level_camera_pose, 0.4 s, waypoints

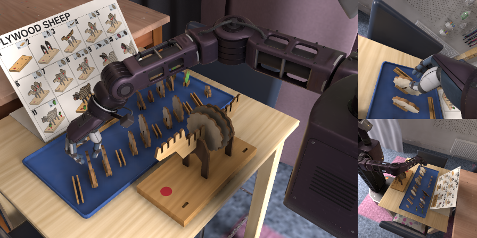R -208 606 581, 0 100 0, -93 0 -36, 17, tips 13 25 104, 20 55 106, 5 55 105, -8 34 55, -18 33 50. Base. Camera 712, 0 65 76, 100 0 0
R448652395500600500407500464017t500500500i500500500m500500500r500500500l500500500 B500500500

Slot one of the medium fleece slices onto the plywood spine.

R448656395500600500406500465017t500500501m501500500
